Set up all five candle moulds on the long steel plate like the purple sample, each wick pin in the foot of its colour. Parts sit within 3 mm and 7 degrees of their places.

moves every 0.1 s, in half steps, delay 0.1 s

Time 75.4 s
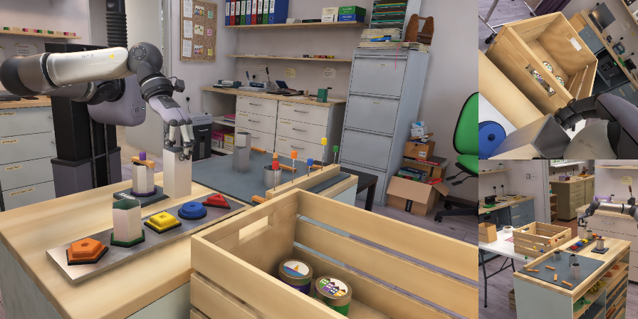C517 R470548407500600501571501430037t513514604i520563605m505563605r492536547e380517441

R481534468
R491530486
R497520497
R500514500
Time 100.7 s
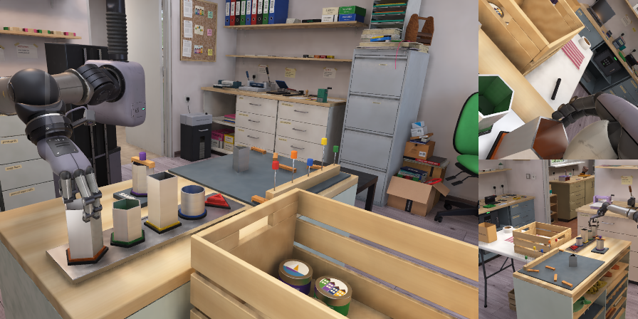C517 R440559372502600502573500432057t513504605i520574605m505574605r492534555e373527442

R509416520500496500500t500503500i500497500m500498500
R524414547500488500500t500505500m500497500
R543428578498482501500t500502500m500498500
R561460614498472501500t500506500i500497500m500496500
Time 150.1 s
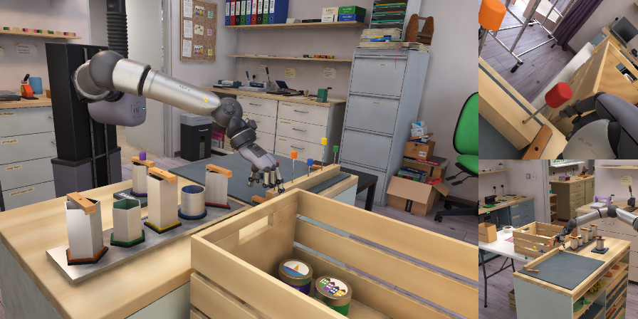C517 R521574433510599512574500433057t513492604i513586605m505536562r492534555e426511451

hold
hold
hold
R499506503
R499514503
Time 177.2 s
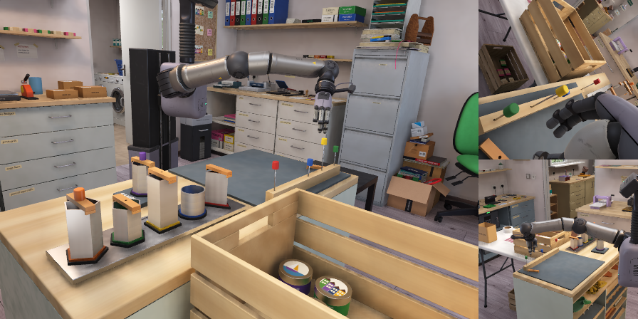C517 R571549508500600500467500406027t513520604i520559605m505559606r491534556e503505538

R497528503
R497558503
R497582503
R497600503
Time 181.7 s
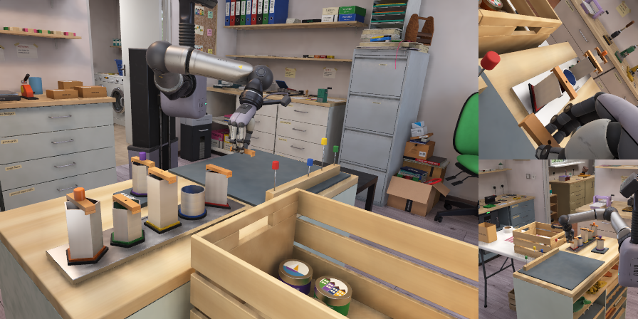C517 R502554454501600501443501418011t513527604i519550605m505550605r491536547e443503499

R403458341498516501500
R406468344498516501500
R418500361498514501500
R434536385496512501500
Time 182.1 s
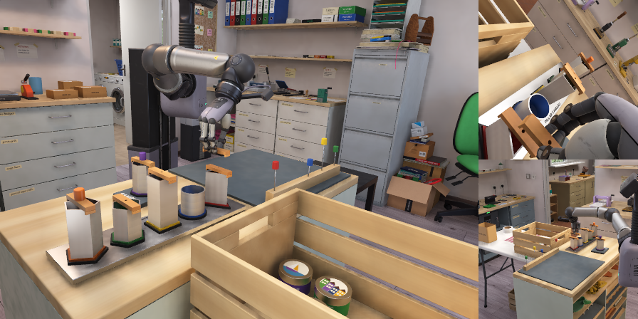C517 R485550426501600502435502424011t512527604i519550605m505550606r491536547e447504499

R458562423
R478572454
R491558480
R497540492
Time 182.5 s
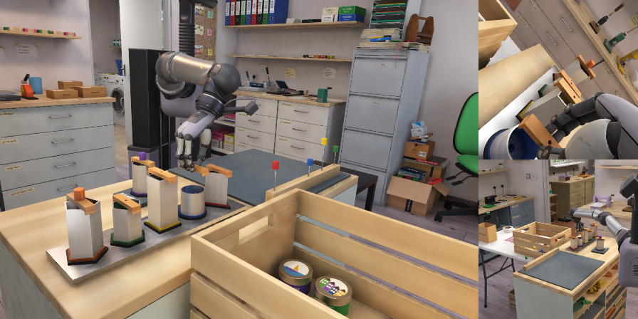C517 R479559416500600501433500426011t512527604i519550605m505550606r491536547e455511498

R500524500
R501516502
hold
hold
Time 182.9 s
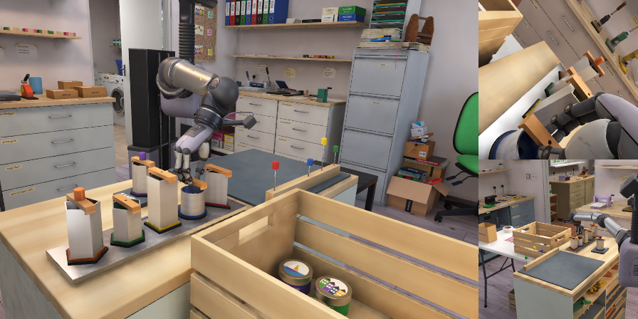C517 R479563415500600500433500426011t512527604i519550605m505550606r491536547e455512498

hold
hold
Rt503516494m499491495
hold
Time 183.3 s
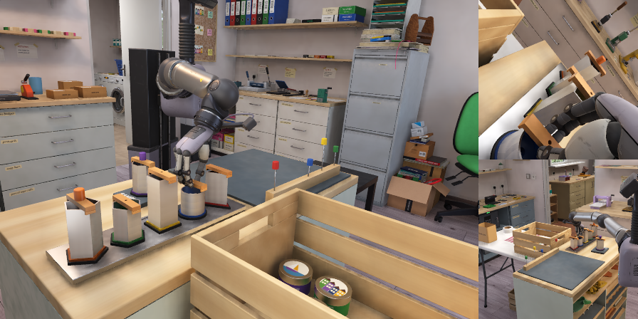C517 R479564415500600500433500426011t512527604i519550605m505550605r491536547e455512498

hold
R501498504
hold
hold
R497500505497496499500
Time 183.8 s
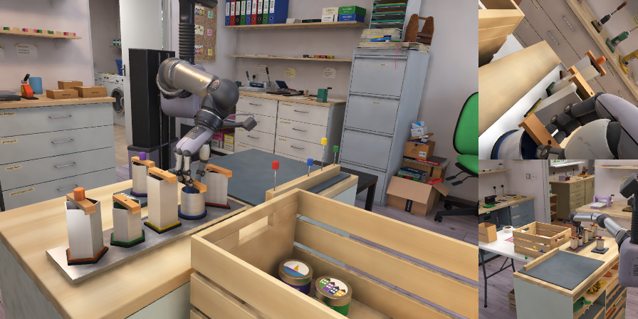C517 R479564415500600500433500426011t513526604i519550605m504549605r491536547e455512498

R497502505495492497500t500517494m500493497
R497504505495490497500
R497504505495490497500
R499506504
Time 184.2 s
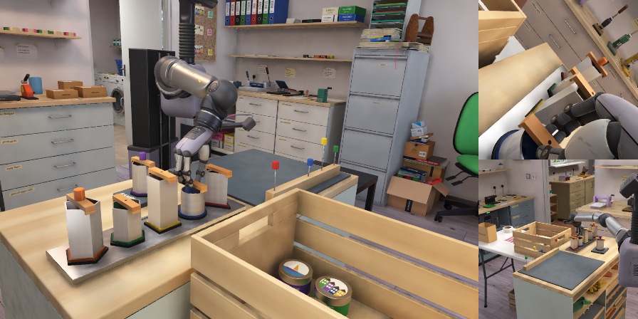C517 R479564415501600498436499424011t512527604i519550605m505550605r491536547e451511498

R499506504
R499508504
R499508503t501512496i500494498m500494497
Rt500504499i500498499m500498499
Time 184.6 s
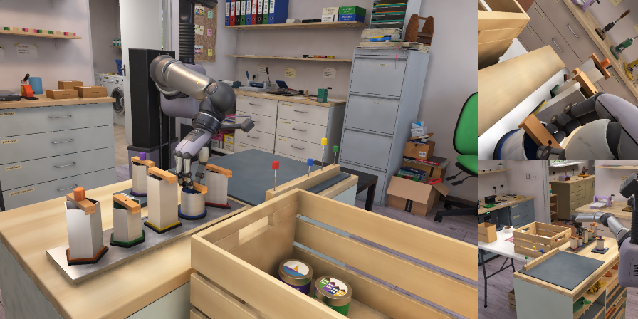C517 R479566416502600497437499422011t512527604i519550605m505550605r491536547e449511497

R499504503t500499500i500501500m500501500
Rt500499500
hold
hold
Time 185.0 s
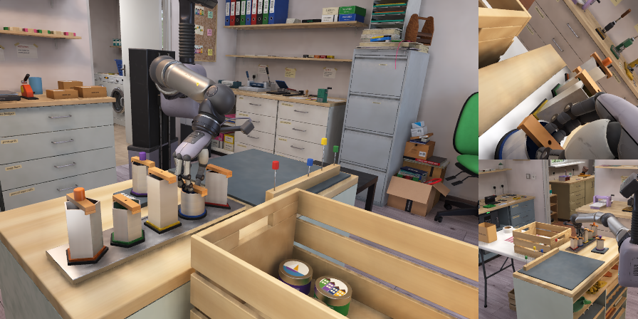C517 R479566416502600497437499422015t512524604i519552605m505552605r491536547e449511497

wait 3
Rt500501500i499500500
hold
hold
Rt501502500
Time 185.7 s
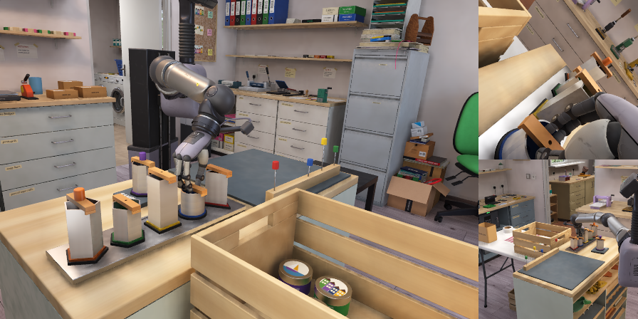C517 R479567416502600497437499422015t512524604i519552605m505552605r491536547e449511497

Rt501502499
Ri501500500
Rt500502499
hold
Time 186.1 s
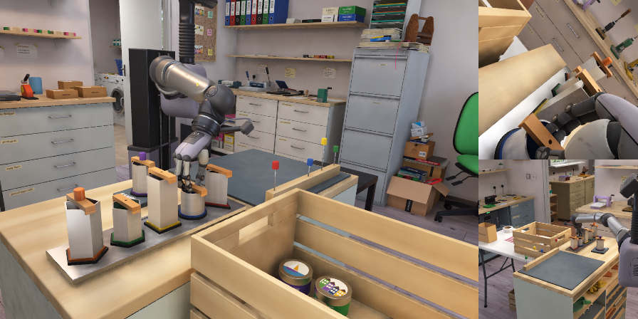C517 R479567416502600497437499422014t512525604i519552606m505552605r491536547e449511497

hold
R501496502t500497500i500504500m499504500e496508499
Rt500494500i500508499m500508499r500499504e496508499
R499494503t500493500m500508499
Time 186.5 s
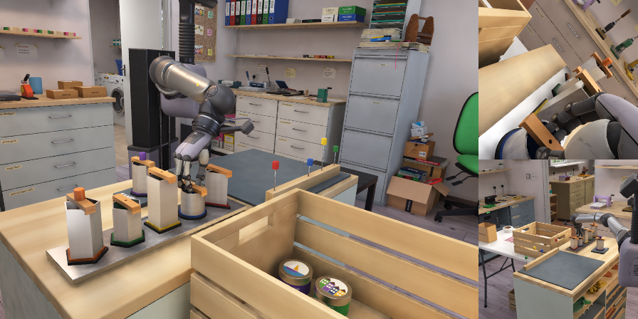C517 R479566416502600497437499422020t512523604i520556605m504555605r491535548e449512497

R499492504t500497501i500504500m501504500r500499505
R499482504r500499504
R501468504r500499504
R507442508500496500500i500499500
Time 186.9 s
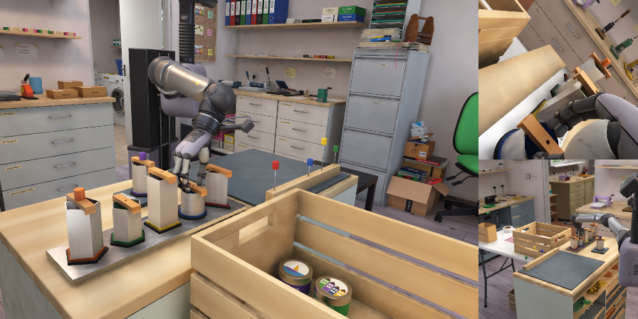C517 R479564416502600497437499422028t512519605i520560605m505559605r491534554e448512497

R518418517500494500500
R536412532500488500500
R551422544498484501500
R551444544498484501500
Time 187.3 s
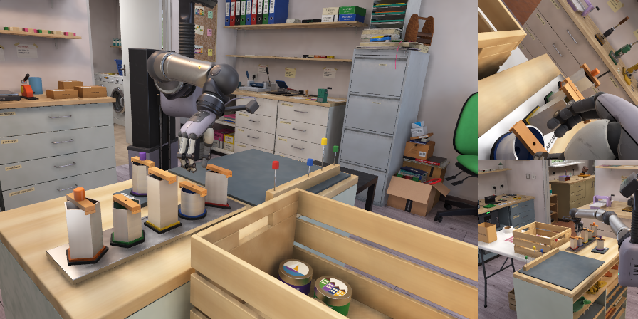C517 R484552419502600497441499419027t512520605i520559605m505559605r491534555e447507498

R540464537500486500500
R525480523
hold
hold
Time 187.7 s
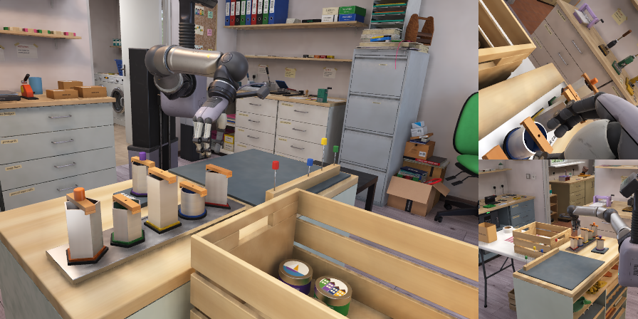C517 R489548423502600497446498416027t512520605i520559605m505559605r491534555e446504499

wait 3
Rt500499500i500502501m500499500
Rt500493501i499509502m499493497
Rt500482501i497519501m499480481
Rt500475499i496524498m500480468
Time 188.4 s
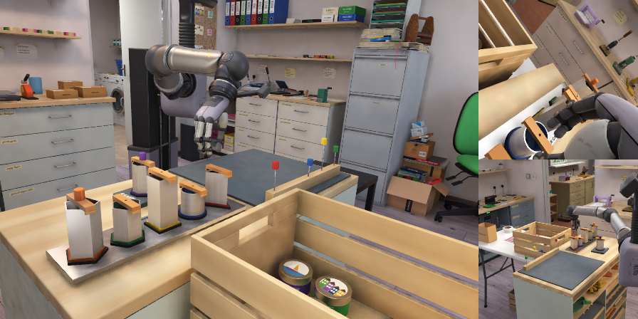C517 R489548424502600497447499416032t512516605i519565607m505554603r491534555e446504499

Rt501477498i495520497m500488467
Ri496511497m501498479
Rm501498491
Rm500499495
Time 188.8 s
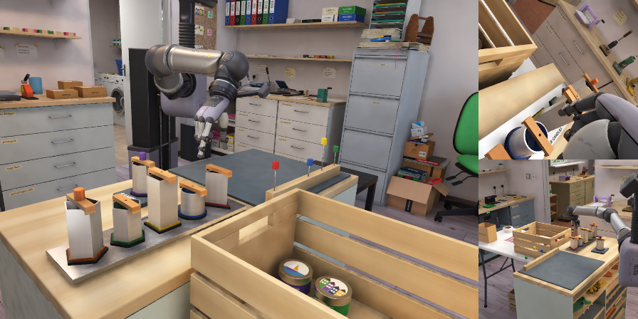C517 R489548424502600497446499416060t513491604i514588604m505538566r491534555e446504499

Rm500499497
hold
hold
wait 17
R504486505500498500500t499511502i499488502
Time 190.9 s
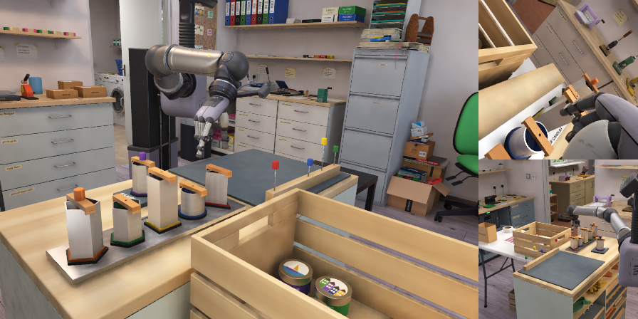C517 R489548424502600497447499416060t513490603i513588604m505536563r491534555e446504499

R509476509500496500500t499517502i499482502
R528474527498490501500t500515501i500484501
R551480546498482501500t500510500i500489500
R583486571501472502500t500509500i500489500
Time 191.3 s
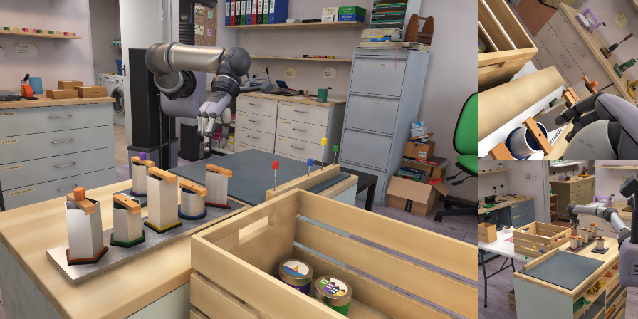C517 R493545427502600497450498413034t513506605i513570605m505536563r491534555e446502499

R610490590501464502500t500512500i500489500e517486507
R628492607501458502500i500495500e531478511
R640494616500456500500t500500499i500496499e540478514
R644494621500452500500t500505498i501490498m500500499r500500499e552474518
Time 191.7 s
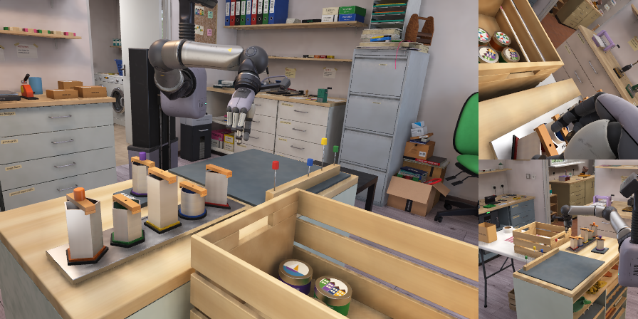C517 R511544441502600497469498405020t513516605i513561605m505536563r491534555e450499501

R646496622500452500500t500502500i500498500m500501500r501500500e563474523
R646496622502452499500t501508499i501494499m500500499r500500499e572476527
R646496622502452499500t500501501i500504501m500500501r500500501e580478532
R646496622502452499500e586484537
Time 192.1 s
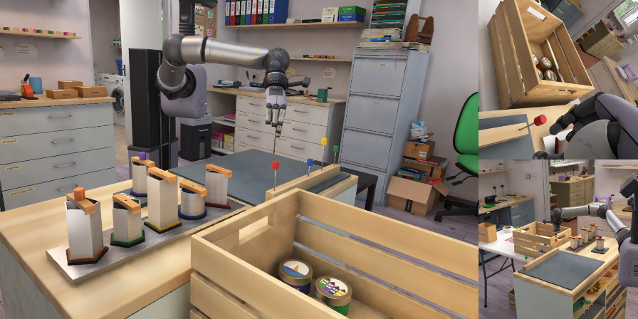C517 R534543460502600498495498400012t513521604i513555605m505536562r492534555e460495505

R647496624500450500500i499504501e590488544
R646494622500450500500e594496549
R644494623500450500500e596502554
R644496621500452500500e599510562
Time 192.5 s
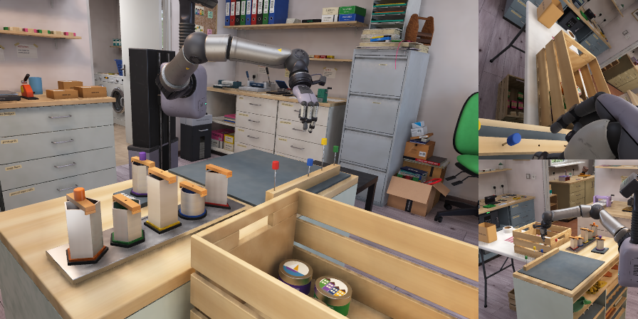C517 R557543479502600498521498402016t513519605i513559606m505536563r492534556e475494513

R635502615500454500500e596518565
R616522601500462500500e585528558
R592544579501470497500
R559558552501480497500
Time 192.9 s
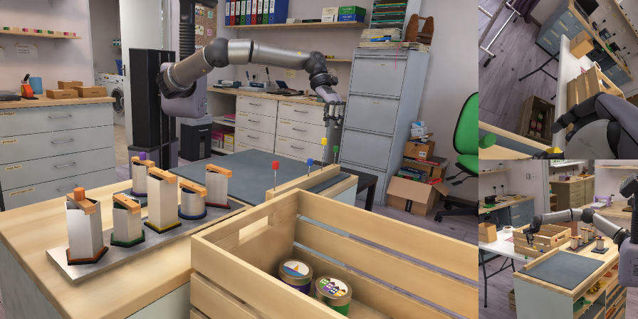C517 R576545495502600499542498409016t513519605i513559606m505536563r492534556e489497522

R533560529
R513546515500494500500
R504528507
R499514504
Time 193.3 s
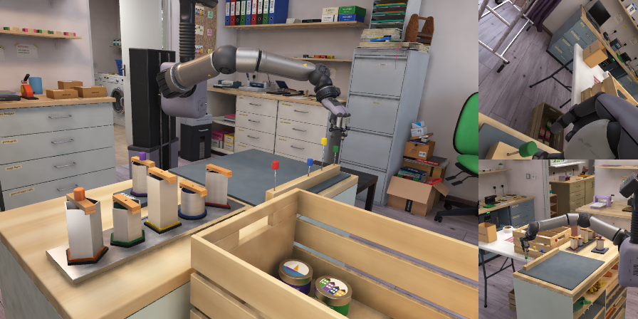C517 R581554499502600499547499412016t513519605i513559606m505536563r492534556e493501524

hold
hold
hold
hold
hold
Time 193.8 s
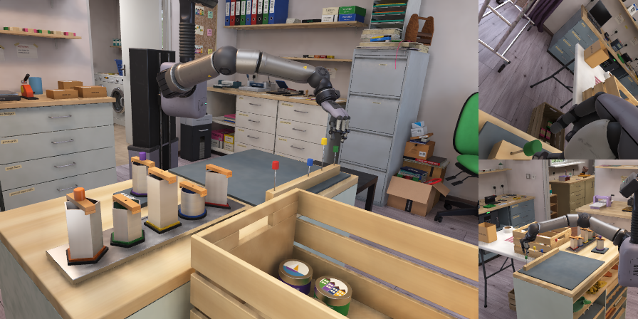C517 R581554499502600499547498412016t513519605i513559606m505536563r492534556e493501524

hold
R496496501
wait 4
R499508503
R499518503
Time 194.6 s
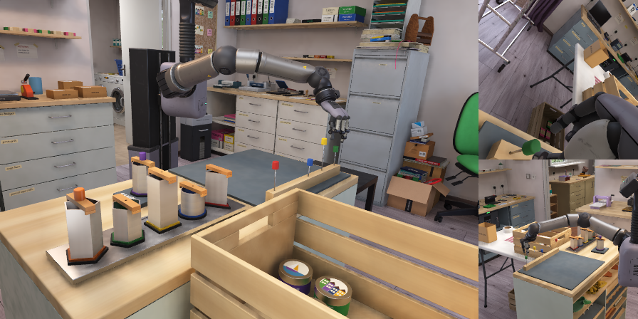C517 R580554498502600499547498412016t513519605i513559606m505536563r492534556e492501523

R499532503
R499536504
R499532504
R499522504t500507500i500495500
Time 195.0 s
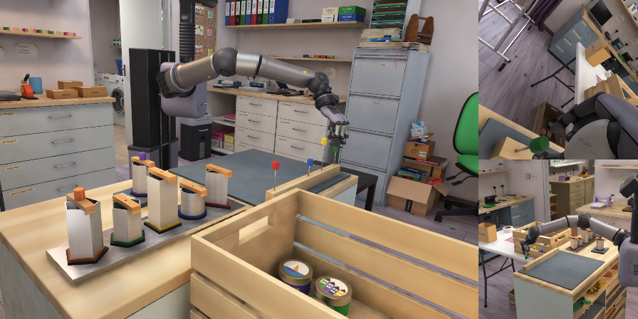C517 R580560499502600499547498412016t513519605i513559606m505536563r492534556e493503523

R499512503i500494500
R499506503t500507500i500493500
Rt500506500i501493500
R499500503t500506500i501493500
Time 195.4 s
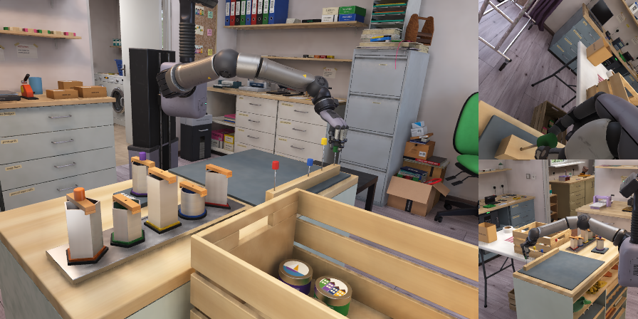C517 R580562499502600499547498412006t513526605i513552606m505536563r492534556e493504523

R499500503t500503499i501496499m500500499
Rt500507497i501493497m500500498r500500499
Rt501511496i502489496m500500497r500500497
Ri501490496
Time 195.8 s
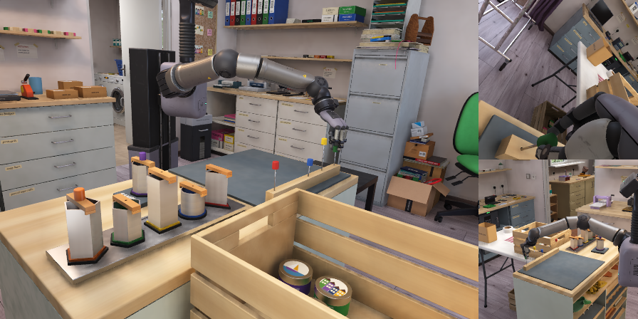C517 R580562499502600499547498412004t513527605i513551606m505537561r492534555e493504523

R499496503t501511497i501489497m500500497
R499484503r500500498
R499468503m500500497r500500498
R499444503499500498500e494484500
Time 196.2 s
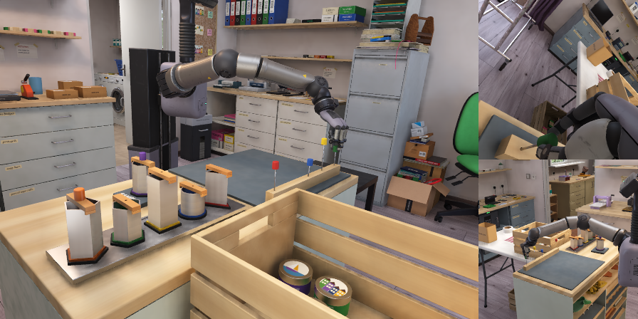C517 R580560498502600499547498412004t513527605i513551606m505537558r492534551e493503523

R499418503m500500497r500500498e491476503
R491390499500502500500e487466504
R480366496500504500500e480452504
R450360483500512500500m500500498r500501498e460440492
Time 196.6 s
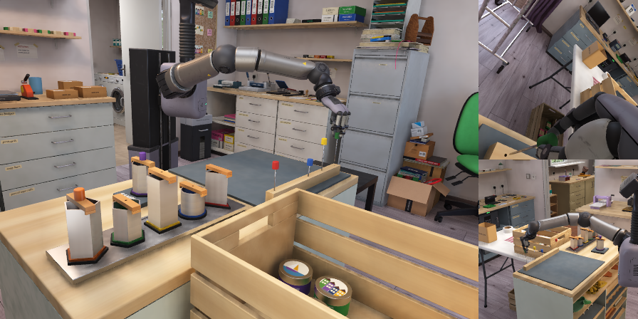C517 R580546498502600499546498411004t513527605i513551606m505537555r492534550e491498524

R416364469500520500500e434434478
R379394454500530500500e406438458
R352426442501536502500m500501499r500501499e384450444
R336456432501542502500e374466439
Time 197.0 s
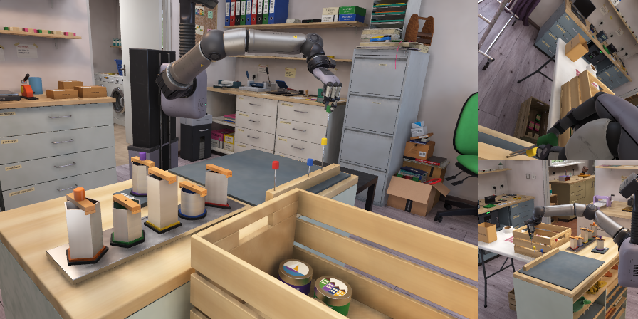C517 R564528491503600499534498406004t513527605i513551606m505537554r492535548e478488518

R329472429501544502500e368484439
R329482422503544501500
R332484415503546501500
R339486404503546501500
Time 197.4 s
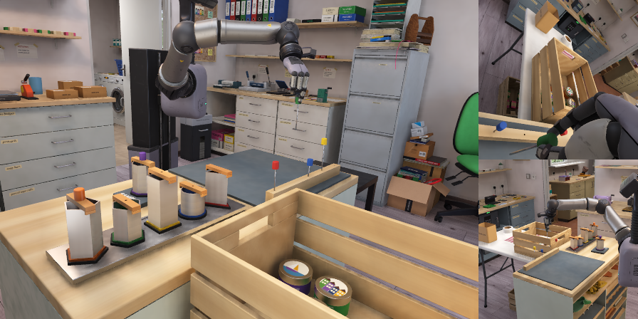C517 R534523477502600499508499400004t513527605i513551606m505538553r492536548e458487509

R344486394501546502500e404530465
R354486384501546502500e420536470
R359486374501546504500e439536476
R368486365501546504500e461528484
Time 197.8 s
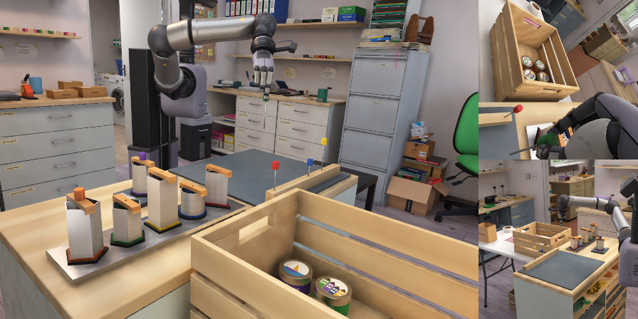C517 R514521461502600500487500401004t513527605i513551606m505538553r492536548e444492504

R377484358501546504500e485518492
R382484354499546503500e509510495
R386484355499544503500e534506499
R398488365499540503500
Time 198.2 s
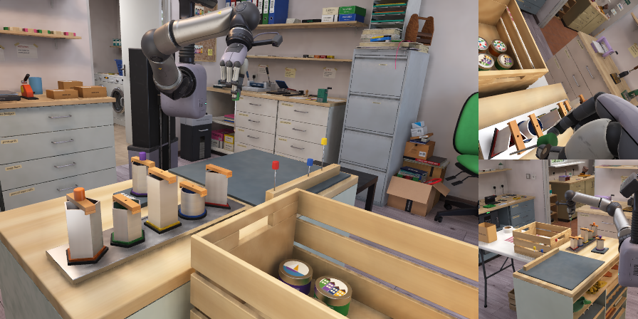C517 R496519438501600501463501407004t513527605i513551606m505538553r492536548e444494503

R412494382499534503500
R435514414496526501500
R458530444496516501500
R477534470
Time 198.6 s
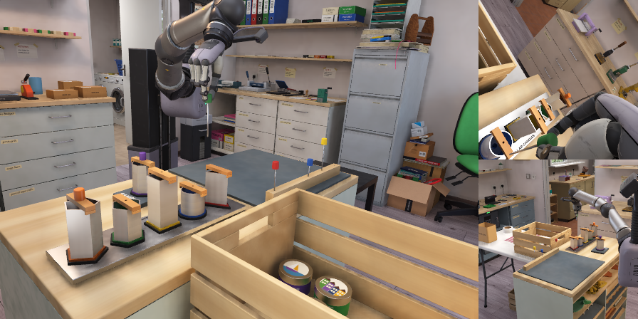C517 R484522422501600501448501414004t513527605i513551606m505538553r492536548e453496503

R489528487
R495520497498502501500
R499514503
R499508503
